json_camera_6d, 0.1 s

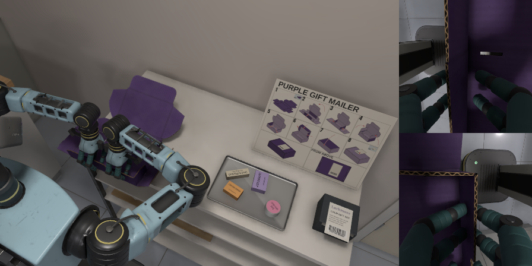R -287 146 1112, -12 74 66, -41 57 -71, 0, tips 19 -4 129, 19 8 130, -19 9 131, -19 -4 129. L -391 107 1147, -12 74 66, 40 -57 71, 29, tips 18 20 130, 19 -25 131, -19 -25 131, -19 18 130. Base. Camera 1029, 3 -60 -80
{"right": {"position": [-0.287, 0.146, 1.112], "rotation": [0.904, 0.358, -0.234, -0.410, 0.570, -0.712], "gripper": 0.000, "thumb": [0.019, -0.004, 0.129], "index": [0.019, 0.008, 0.130], "middle": [-0.019, 0.009, 0.131], "ring": [-0.019, -0.004, 0.129]}, "left": {"position": [-0.391, 0.107, 1.147], "rotation": [-0.908, -0.350, 0.230, 0.402, -0.574, 0.713], "gripper": 0.029, "thumb": [0.018, 0.020, 0.130], "index": [0.019, -0.025, 0.131], "middle": [-0.019, -0.025, 0.131], "ring": [-0.019, 0.018, 0.130]}, "base": [0.000, 0.000, 0.000]}

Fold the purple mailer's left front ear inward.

{"right": {"position": [-0.287, 0.147, 1.112], "rotation": [0.903, 0.359, -0.234, -0.411, 0.568, -0.713], "gripper": 0.000, "thumb": [0.019, 0.019, 0.114], "index": [0.019, -0.028, 0.104], "middle": [-0.019, -0.028, 0.103], "ring": [-0.019, 0.028, 0.104]}, "left": {"position": [-0.391, 0.106, 1.145], "rotation": [-0.908, -0.350, 0.230, 0.402, -0.574, 0.713], "gripper": 0.024, "thumb": [0.018, 0.020, 0.130], "index": [0.019, -0.020, 0.131], "middle": [-0.019, -0.020, 0.131], "ring": [-0.019, 0.019, 0.130]}, "base": [0.000, 0.000, 0.000]}
